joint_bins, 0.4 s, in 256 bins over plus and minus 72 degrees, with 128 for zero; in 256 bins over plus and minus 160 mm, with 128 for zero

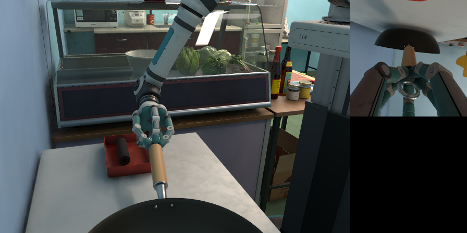R joints 29 81 70 76 80 165, 662 -58 123, 35 90 -27, -58 43 69, 13, tips 0 -13 146, 13 -4 146, 9 12 146, -9 12 147, -13 -5 146. Torso joints 862. Base. Camera 965 550 480, -47 -79 -38, -86 50 2

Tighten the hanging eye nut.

128 128 128 128 128 129 1 129 125 129 132 127 130 129 131 130 125 131 130 125 127 130 128 128 128 128
